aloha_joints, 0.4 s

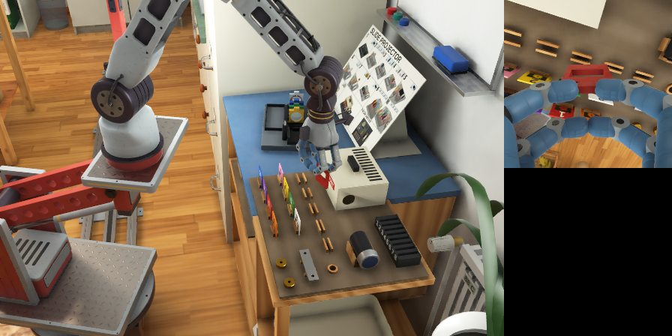R joints 9 27 107 0 45 43, 804 -83 166, 1 0 -100, 61 -79 1, 13, tips 18 -15 131, 18 14 131, -18 6 127, -18 -7 127. Torso joints 412. Base. Camera 821 -1081 924, -14 78 -61, 99 17 -1
[0.158, 0.476, 1.865, 0.000, 0.792, 0.756, 0.10, 0.018, -0.015, 0.131, 0.018, 0.014, 0.131, -0.018, 0.006, 0.127, -0.018, -0.007, 0.127, 0.412, 0.000, 0.000, 0.000]

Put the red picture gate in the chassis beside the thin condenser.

[-0.076, 0.412, 1.967, 0.002, 0.754, 0.662, 0.00, 0.018, -0.010, 0.128, 0.018, 0.005, 0.126, -0.018, 0.006, 0.127, -0.018, -0.006, 0.126, 0.412, 0.000, 0.000, 0.000]
